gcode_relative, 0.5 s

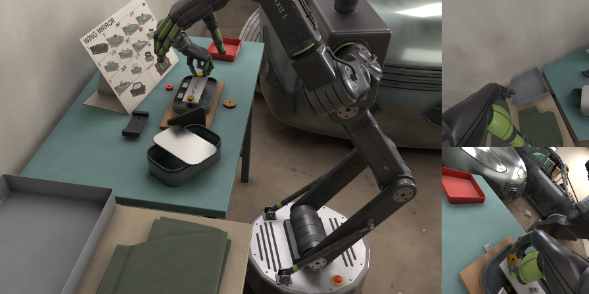R 417 -305 896, -1 -1 -100, -99 -12 1, 16, tips 14 31 124, 25 63 125, 6 62 125, -10 43 56, -22 42 51. L 460 382 1352, 0 0 -100, -100 0 0, 96, tips 15 12 123, 21 -106 124, 4 -106 125, -13 -107 122, -28 -104 102. Base. Camera 480 1217 1791, -7 -77 -63, -100 9 1

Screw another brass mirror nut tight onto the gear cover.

T1 G91 G1 X-0.3 Y-0.8 Z-0.4 A0.2 B-0.7 C-55.6 S1.7
T1 M100 (thumb) -1.7 -7.3 3.1
T1 M100 (index) 0.1 3.7 1.6
T1 M100 (middle) 0.2 2.3 0.9
T2 G91 G1 X-0.2 Y-0.8 Z0.3
